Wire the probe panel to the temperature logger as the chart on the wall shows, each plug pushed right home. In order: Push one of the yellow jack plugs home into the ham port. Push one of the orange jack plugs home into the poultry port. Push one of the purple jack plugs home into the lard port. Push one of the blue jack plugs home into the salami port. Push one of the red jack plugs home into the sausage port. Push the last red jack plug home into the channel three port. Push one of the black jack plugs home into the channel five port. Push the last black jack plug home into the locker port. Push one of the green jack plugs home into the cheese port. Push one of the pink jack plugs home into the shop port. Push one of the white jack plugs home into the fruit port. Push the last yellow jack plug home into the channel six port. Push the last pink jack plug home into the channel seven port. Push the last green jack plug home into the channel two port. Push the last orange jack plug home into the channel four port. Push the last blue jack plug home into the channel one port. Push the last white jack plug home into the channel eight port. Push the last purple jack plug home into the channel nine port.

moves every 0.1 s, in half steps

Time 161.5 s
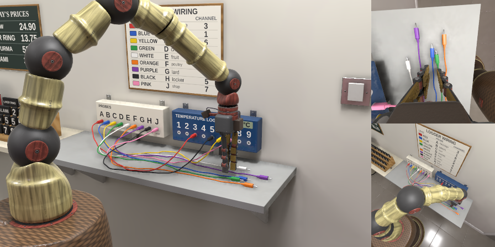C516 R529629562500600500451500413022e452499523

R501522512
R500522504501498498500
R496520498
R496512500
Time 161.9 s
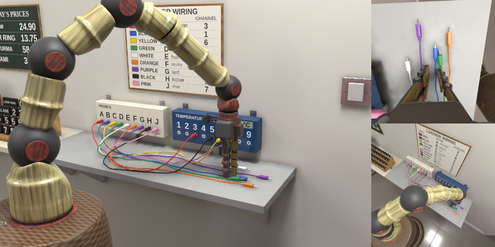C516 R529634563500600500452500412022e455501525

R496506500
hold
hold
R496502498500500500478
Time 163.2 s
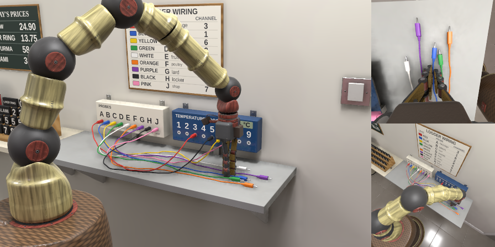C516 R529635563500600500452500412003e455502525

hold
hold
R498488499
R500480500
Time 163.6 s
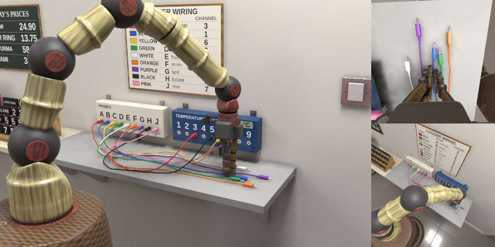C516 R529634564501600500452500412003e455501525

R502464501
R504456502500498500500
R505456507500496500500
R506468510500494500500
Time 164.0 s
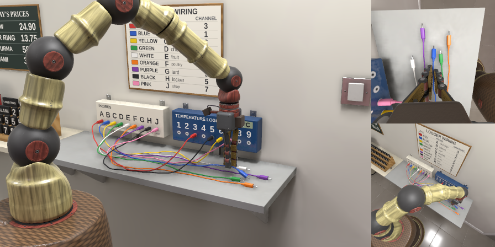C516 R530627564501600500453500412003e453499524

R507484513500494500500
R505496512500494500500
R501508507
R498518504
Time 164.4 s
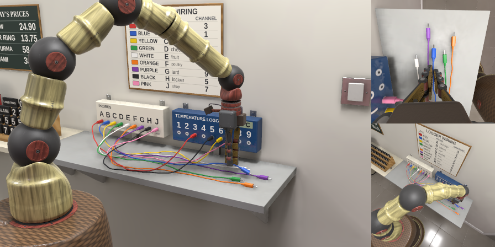C516 R532627567500600500457500410003e454500526

R496528500
R494532499
R494526499
R496516500500500500519
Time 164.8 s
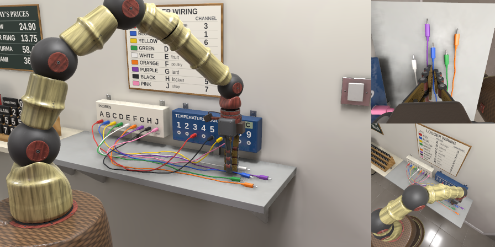C516 R531633567500600500456500410003e456502527

hold
hold
hold
hold
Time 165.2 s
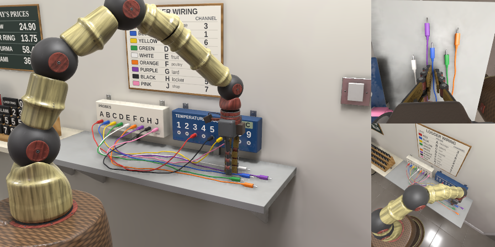C516 R531634567500600500457500410013e456503527

hold
hold
hold
hold
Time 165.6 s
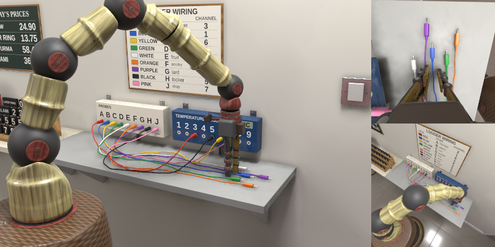C516 R531634567500600500456500410022e456503527

hold
R497488501
R496476498
R498468486
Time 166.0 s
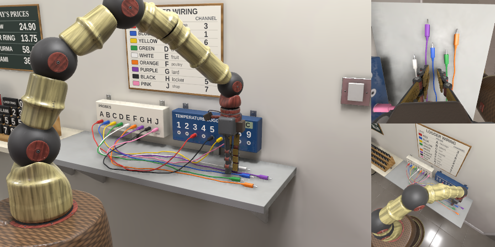C516 R531632567500600500457500410022e455502527

R499470470
R500478455500498500500
R500486451500496500500
R498494459
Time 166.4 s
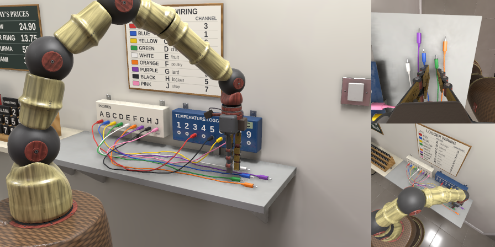C516 R532628558500600500458500409022e453499522

R498496472
R498496486
hold
hold
hold
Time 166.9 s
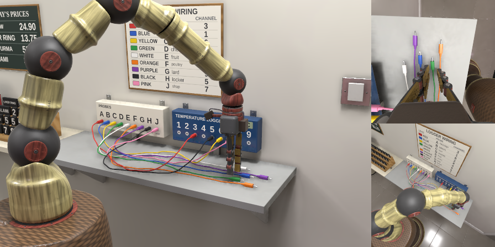C516 R532628555500600500458500409022e453498520

hold
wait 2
R498506499500498500500
R499514497500494500500
R499522497
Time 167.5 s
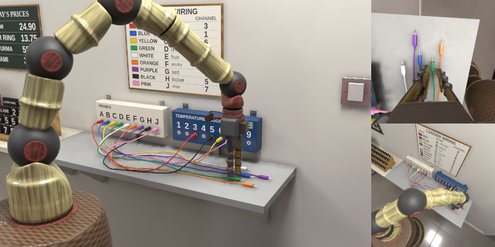C516 R532630555500600500460500408022e454499521

R499520497
R496516498
R496508498
hold
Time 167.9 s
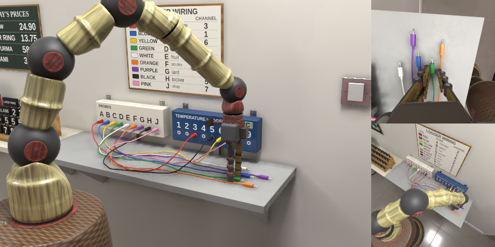C516 R532634555500600500461500408022e456501521

R498498499
R498498499500500500478
Re509496504
hold
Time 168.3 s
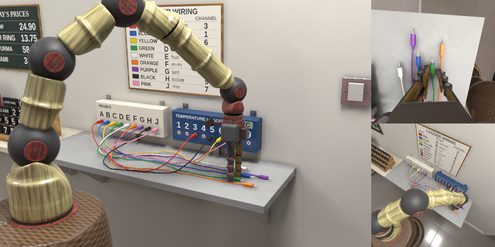C516 R532634555500600500460500408022e456501522

hold
hold
hold
hold
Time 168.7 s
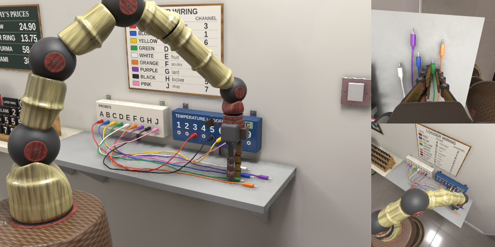C516 R532634555500600500460500408012e456501522

hold
hold
hold
hold
hold
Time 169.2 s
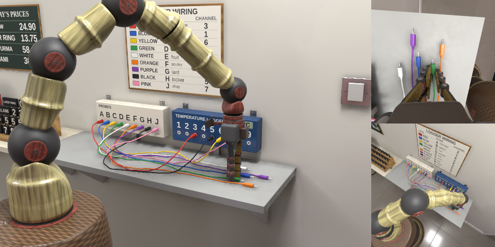C516 R532634555500600500461500408011e456501522

R495478502501498498500
R492456507501494498500
R480424521500484500500
R464408540500470500500
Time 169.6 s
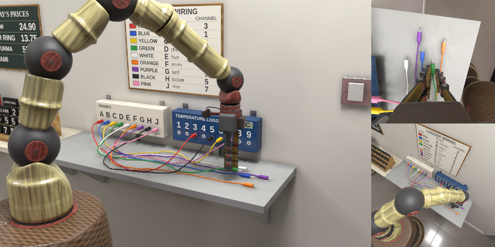C516 R530623558501600500468500405011e452497521

R447408565500450500500
R430426581500436500500
R426456590501430503500
R425482592501428503500
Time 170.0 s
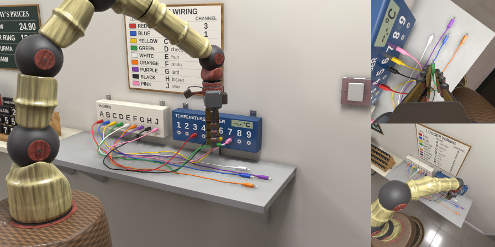C516 R516611575501600500513500401011e440491523

R423496591502426501500
R422498593502426501500
R420496592502426501500
R422498593502428501500
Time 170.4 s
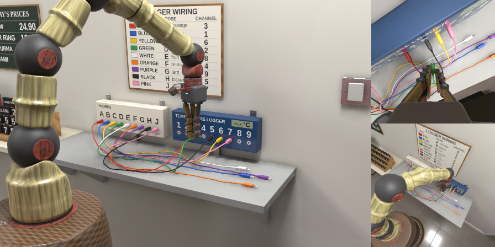C516 R502611592501600500557500418011e434490530

R428500585502434501500
R438506574502442501500
R458516557502458501500
R478522540502474501500
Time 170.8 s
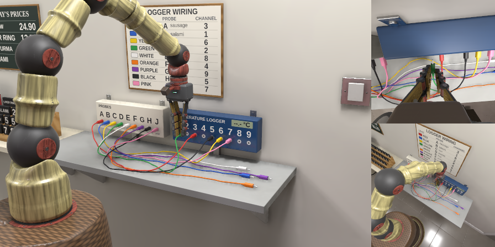C516 R489612608501600501585500447011e431492537

R496518522504488502500
R502508510
R502500501
R501498498
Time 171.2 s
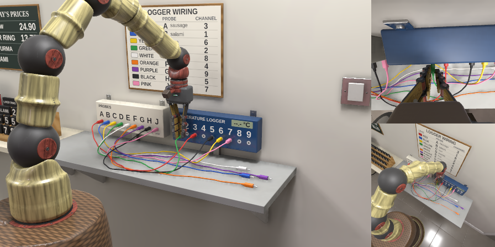C516 R489615611500600502588501452011e432494539

hold
hold
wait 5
R501498498
R502498496
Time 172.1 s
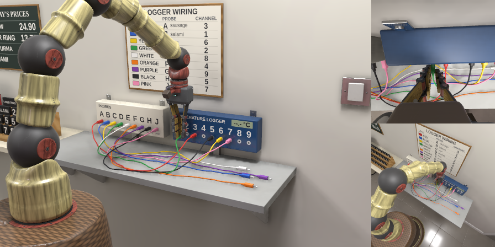C516 R489616612500600502588501452011e432494539

hold
hold
hold
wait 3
R501496503
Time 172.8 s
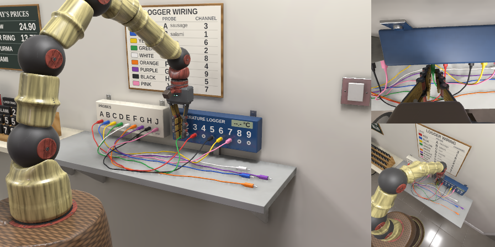C516 R489616611500600502588501452011e432494539

R501494507
R502496510
R504496509
R504496506
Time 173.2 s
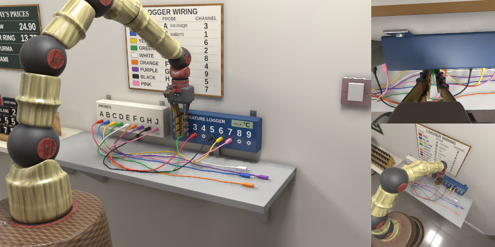C516 R490616613500600502588501452011e433495540

R504496506
hold
R501496503
hold
hold
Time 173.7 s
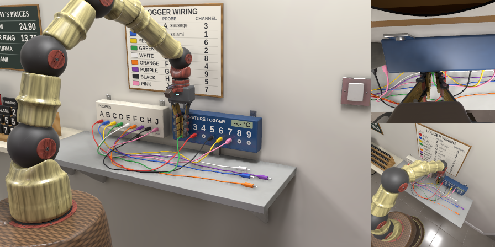C516 R490615614500600501588501452011e434495541

R504496509
R508494515
R509494518
R511492519
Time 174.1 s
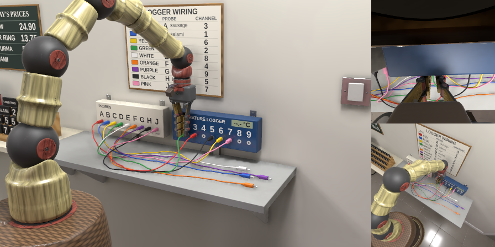C516 R491615615499600501588501452011e435496543

R511492519
R508492515
R508492515
hold
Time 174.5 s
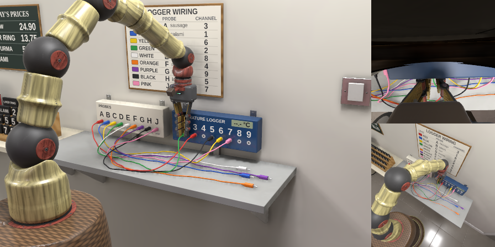C516 R492615616499600500588501452011e436497544

hold
R503494508
R499496502506500496511
R500496500
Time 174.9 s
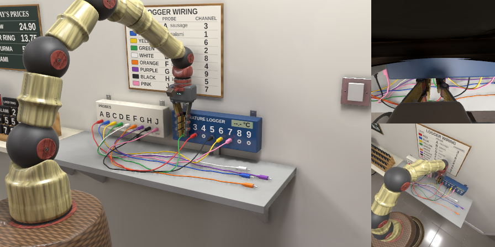C516 R492615616499600500588501452011e435497544

R500496500504500497500
hold
hold
hold
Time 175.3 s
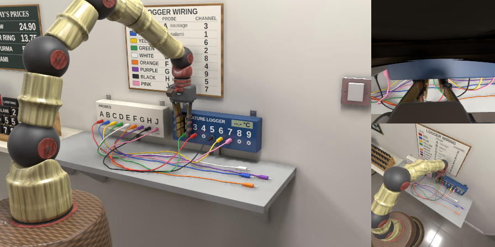C516 R492616617500600502588501452022e435496543

hold
hold
hold
R497486492500502500500
R497476479500506500500
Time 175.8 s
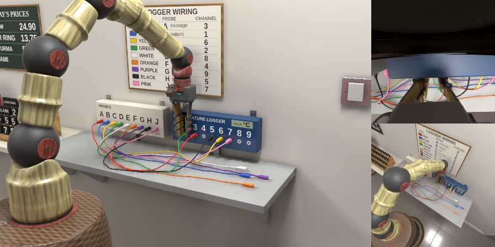C516 R492615616500600502587501452022e434495542

R504470448500516500500
R514474413500532500500
R536482388500550500500
R555492378499564502500
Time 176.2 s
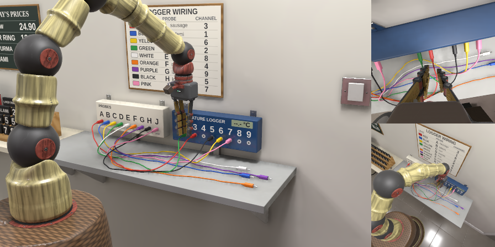C516 R495610600501600502575501433022e431490532

R568500378499570502500
R576500384497572501500
R577498386497574501500
R576496388497574501500
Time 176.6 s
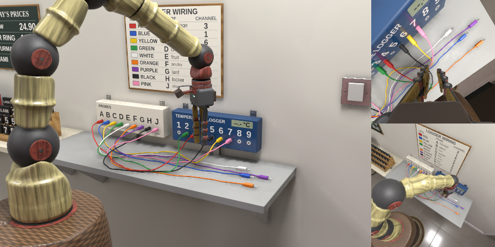C516 R510610576500600502532502405022e436489522

R576496388497574501500
R579498392496572498500
R586510404496572498500
R587524420497570501500
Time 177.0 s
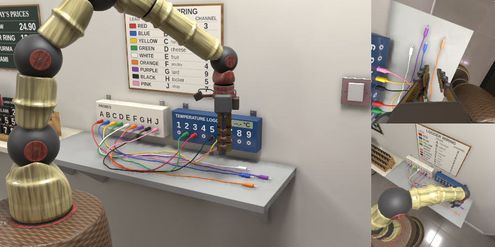C516 R527611553500600501479501402022e444491516

R581554442497560501500
R564576461498546499500
R538572479497528496500
R516546490497514496500
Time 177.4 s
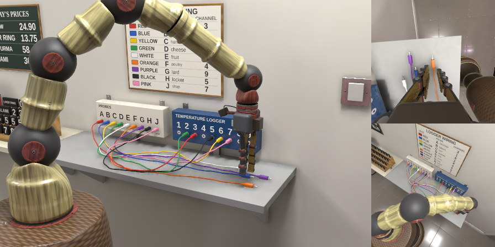C516 R542625544499600500447500415022e458499516

R503520499499504497500
hold
hold
hold
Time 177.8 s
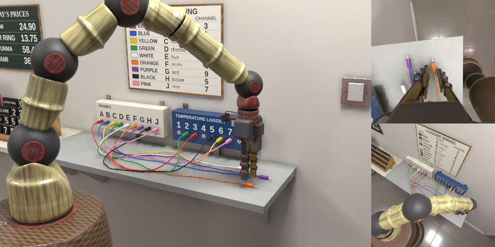C516 R542628544500600500446500416022e459500516

hold
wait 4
R496496500
hold
R496496500
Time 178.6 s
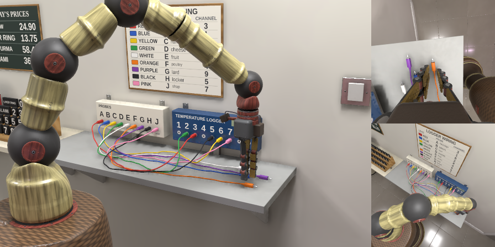C516 R542628544500600500446500416022e459500516

hold
hold
R495496497500494500500
R493498496500486500500
R491506496500486500500
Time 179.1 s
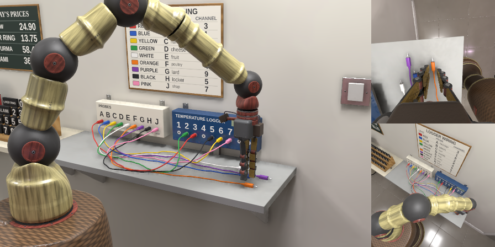C516 R542628544500600500450500414022e459500516

R493516496500490500500
R496526498
R498528499501498498500
R498520499
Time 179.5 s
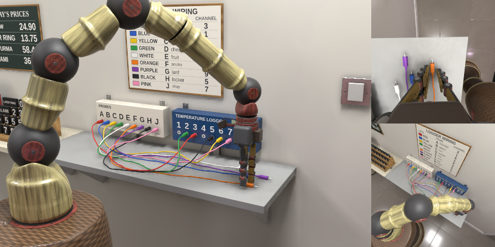C516 R541633543500600500454500411022e461502517

R496510500
hold
hold
hold
R496502500500500500490
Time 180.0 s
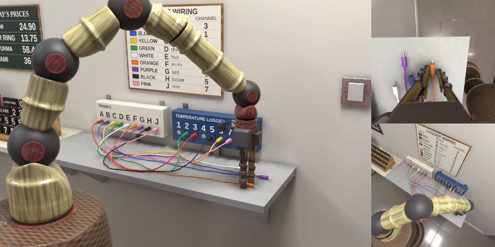C516 R541634543501600500454500411022e461503517

R496502500500500500490
R496500498500500500490
hold
R497500501500500500490
R497500501500500500486
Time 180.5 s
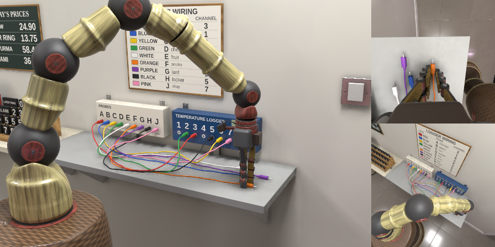C516 R541635543500600500454500411012e461503517

hold
hold
hold
hold
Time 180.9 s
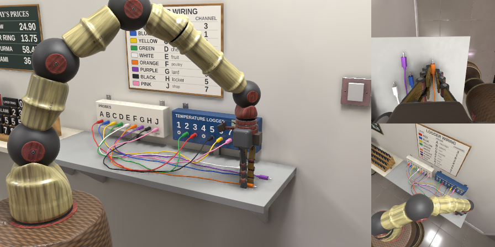C516 R541635544500600500454500411011e461503517

hold
hold
hold
hold
R496482500500498500500
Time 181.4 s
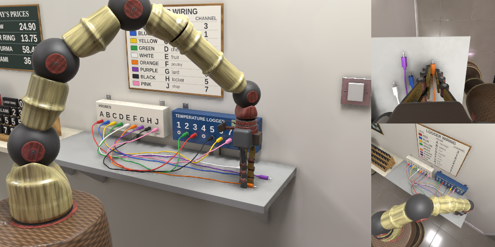C516 R541635544500600500454500411011e461503517

R493460505500494500500
R482424522501482498500
R468402542500468500500
R453400566500448500500
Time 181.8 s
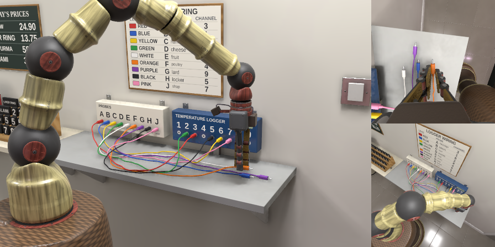C516 R538622548501600500466501406011e454497517

R442420585500434500500
R436452596500426500500
R436478597501424503500
R434494597501422503500
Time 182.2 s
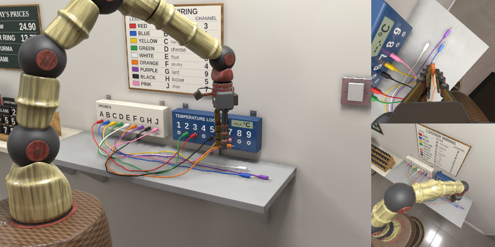C516 R525611567501600500516500401011e444492522

R434496597502422501500
R431496597503424499500
R432496596503426499500
R438500588502430501500
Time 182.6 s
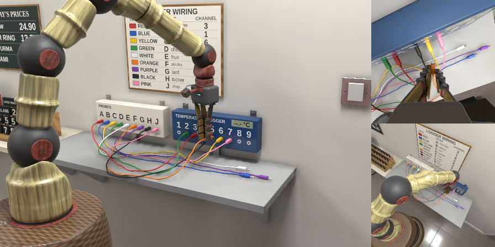C516 R510611590501600501570500429011e439492529

R447504579502438501500
R465516561502456501500
R482526540502474501500
R496524522502488501500
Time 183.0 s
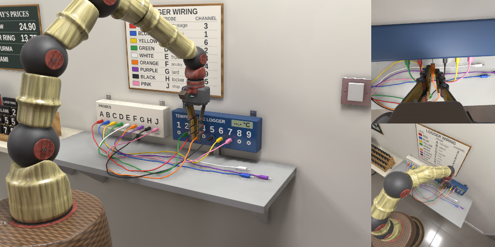C516 R504615601500600501587500452011e438494536

R504510511
hold
hold
hold
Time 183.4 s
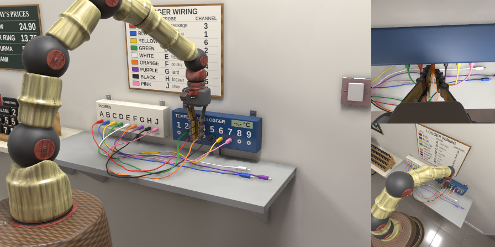C516 R505616602501600502588500452011e439495537

R498498499
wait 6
R499498497
hold
hold
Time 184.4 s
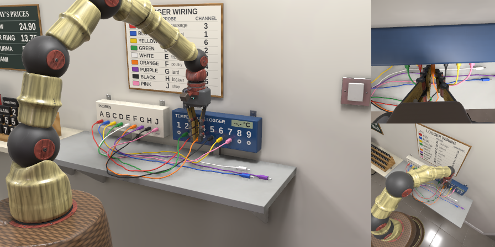C516 R505616602501600502588500452011e439496537

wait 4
R501494503
R503494508
R504496509
R503498508
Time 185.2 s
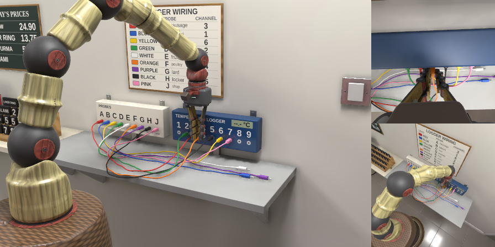C516 R505616604500600501588500452011e440496538

R503496508
R502494505
R503494504
hold
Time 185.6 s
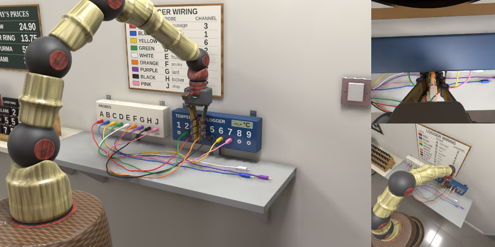C516 R506616605500600501588500452011e441497539

hold
R504494509
R506494514
R509492518
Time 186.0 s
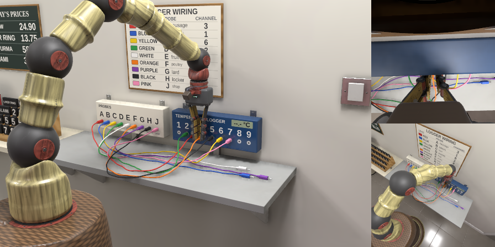C516 R507616606500600500588500452011e441498540

R511492519
R510492521
R509492518
hold
